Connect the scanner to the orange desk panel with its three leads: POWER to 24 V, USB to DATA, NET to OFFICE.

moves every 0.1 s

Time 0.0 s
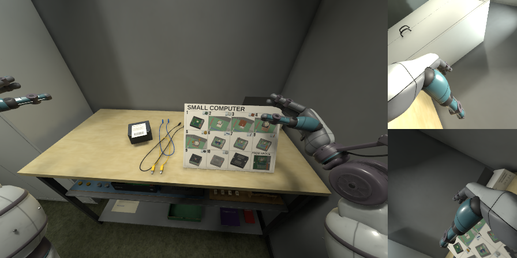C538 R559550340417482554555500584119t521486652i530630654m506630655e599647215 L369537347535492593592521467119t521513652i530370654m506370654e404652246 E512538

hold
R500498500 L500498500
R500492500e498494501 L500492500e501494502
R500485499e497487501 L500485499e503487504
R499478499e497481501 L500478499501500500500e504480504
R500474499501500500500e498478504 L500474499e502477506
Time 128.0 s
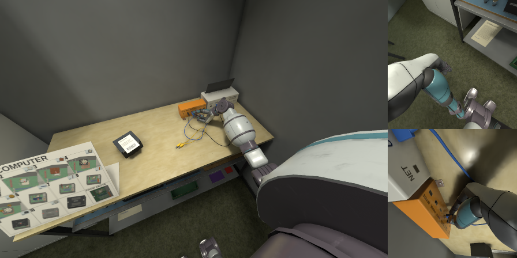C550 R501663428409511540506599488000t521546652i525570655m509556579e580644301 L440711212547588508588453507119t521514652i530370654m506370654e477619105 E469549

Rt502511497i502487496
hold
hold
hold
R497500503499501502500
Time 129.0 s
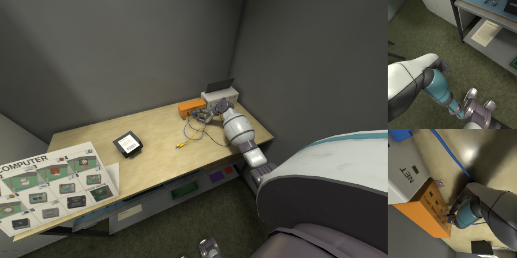C550 R501663428409509541503599486000t519547652i524570655m509556579e579644301 L440711212547588508588453507119t521514652i530370654m506370654e477619105 E469549

hold
hold
R497500503499499503500
R497500504498498504500
R498499504499499500500
R498498504502500496500
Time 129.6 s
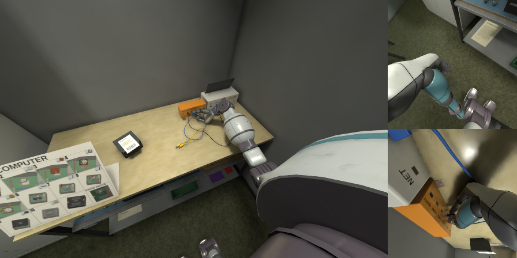C550 R501663429408507539501599484000t519547652i524570655m509556579e579643302 L440711212547588508588453507119t521514652i530370654m506370654e477619105 E469549

R497498503502500495500
R497499502501500499500
R497500502498500507500
R497503502495500513500
R497502502496500511500
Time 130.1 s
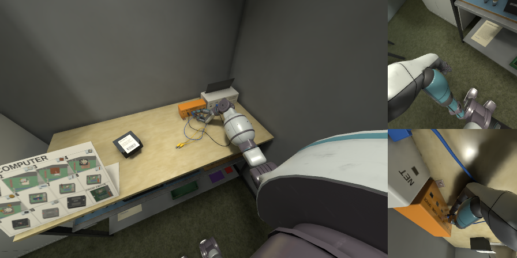C550 R501663429408506539500599484000t519547652i524570655m509556579e578644302 L440711212547588508588453507119t521514652i530370654m506370654e477619105 E469549

R497500502
R496501502501500499500
R496501502502500495500
hold
R497499502502500499500
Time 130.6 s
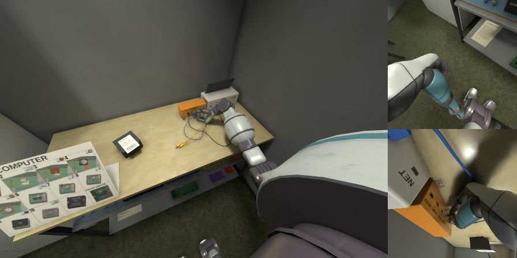C550 R501663429408506538500598483000t519547652i524570655m509556579e578643303 L440711212547588508588453507119t521514652i530370654m506370654e477619105 E469549

hold
hold
hold
R497499502497500502500t504512496i503486495
R497498502495500502500
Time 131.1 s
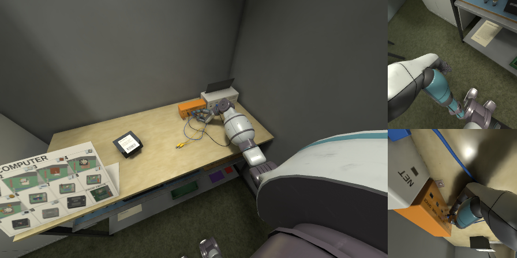C550 R501663429408506538498598481000t519547652i525570655m509556579e578643303 L440711212547588508588453507119t521514652i530370654m506370654e477619105 E469549

R498497503497500497500i502485495
R498497503502500492500
R498497502503500493500
R497499502
R497501502498500504500
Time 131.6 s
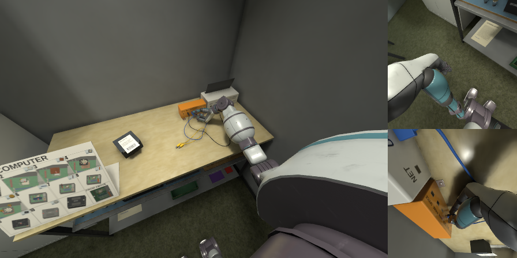C550 R501663429409512539506598481000t519548652i524570655m509556579e579642305 L440711212547588508588453507119t521514652i530370654m506370654e477619105 E469549

R497502502496500510500
R497502502495500514500
R497501502495500514500
R497501502497500510500
R496503502499500505500
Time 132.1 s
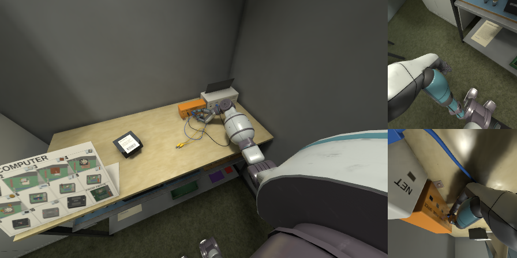C550 R501663430407500538490596474000t519547652i524570655m509556579e576643305 L439711212547588508588453506119t521514652i530370654m506370654e477619106 E469549

R496503501502500498500
R496502501504501494500
R497500502504501496500
hold
R498498502501500501500
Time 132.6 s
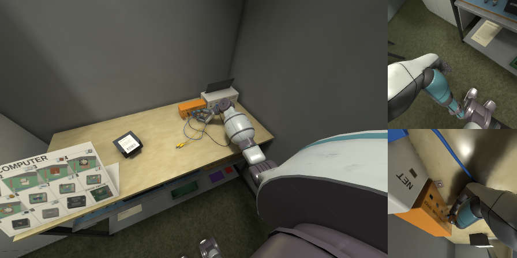C550 R501663429408506538497597477000t518547652i524570655m509556579e578643304 L440711212547588508588453507119t521514652i530370654m506370654e477619105 E469549

hold
hold
R497499502
R497499503501500500500t504514495i503482493
Rt504515495
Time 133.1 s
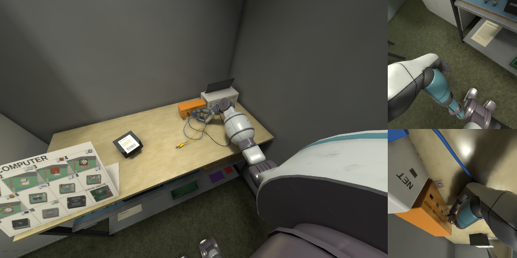C550 R501663429408506538497597478000t518547652i524570655m509556579e578643304 L440711212547588508588453507119t521514652i530370654m506370654e477619105 E469549

R497498504502499498500
R497498503503500494500t505515496
R497497503504500494500
hold
R497499503499500503500
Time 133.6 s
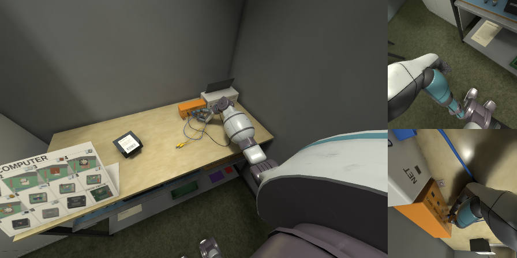C550 R501663429408510538503598482000t518548652i524571655m509556579e579642305 L440711212547588508588453507119t521514652i530370654m506370654e477619105 E469549

R497501503496500510500
R497502503495500512500
R497501503497500508500
R496500502500500502500
R495500502503500497500
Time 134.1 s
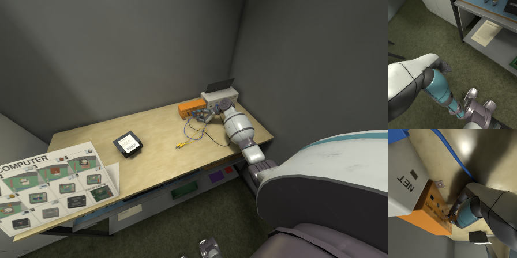C550 R501663430407504537494597477000t518548652i524570655m509556579e577643305 L440711212547588508588453507119t521514652i530370654m506370654e477619105 E469549

R496500502503500496500
hold
R497499503501501500500
hold
hold
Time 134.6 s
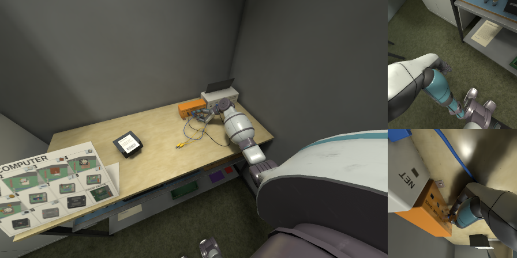C550 R501663430408506538498598479000t518548652i524570655m509556579e578643304 L440711212547588508588453507119t521514652i530370654m506370654e477619105 E469549

R496499503t506517494i504480492
R495499504500500499500t506518494i504479492
R496498504501500496500t506518493
R496497505503500494500i503478491
R496497504503500495500
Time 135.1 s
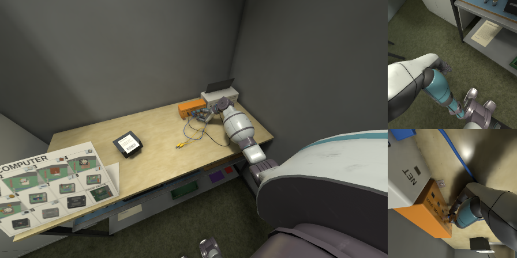C550 R500663430408510537503598481000t518550651i526571656m509556579e578642305 L440711212547588508588453507119t521514652i530370654m506370654e477619105 E469549

R496498504501500499500
R496499503497500507500
R496501503495500513500
R496501504496500511500
hold
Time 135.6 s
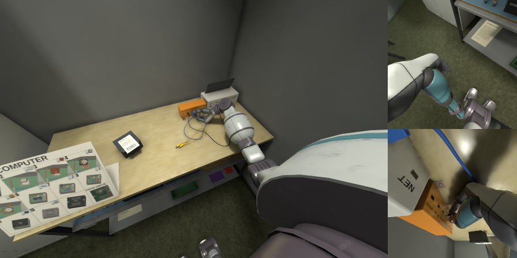C550 R501663430407503537494597475000t518550651i526572656m509556579e576642306 L439711212547588508588453506119t521514652i530370654m506370654e477619105 E469549

R496500503502500499500
R496499503504501496500
R496498503
hold
R496498503501500501500
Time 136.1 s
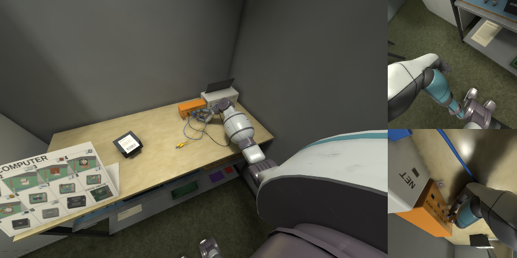C550 R500664430408506538498598478000t518550651i526571656m509556579e577642305 L440711212547588508588453507119t521514652i530370654m506370654e477619105 E469549

hold
hold
R497497503497500500500t506513496i502479492
R497496502493500500500t506512496i502481493e501494511
R498496502491500500500t505511497i501482494
R498496502491500500500t505510497i501483494
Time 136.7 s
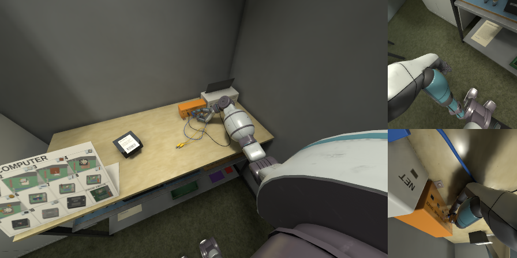C550 R501663430408510537498595469000t517550651i525571656m509556579e578641307 L440711212547588508588453507119t521514652i530370654m506370654e477619105 E469549

R498497502
R498498502498500500500t506510497i502484494
hold
Ri503485495
hold
